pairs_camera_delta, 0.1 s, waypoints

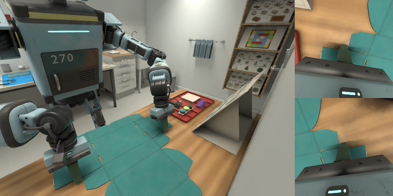R -225 258 432, 15 95 26, -79 27 -55, 0. L 86 151 644, 17 95 25, -78 29 -55, 0. Base. Camera 442, 1 -89 -45

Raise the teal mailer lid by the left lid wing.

R: position x=-3 y=-3 z=+7 rotation rx=+0.0 ry=-2.7 rz=-1.4 | L: position x=-17 y=-11 z=+22 rotation rx=+0.3 ry=-3.1 rz=-1.1 grip=+1 | base forward=+0 left=+0 turn_left=+0.0
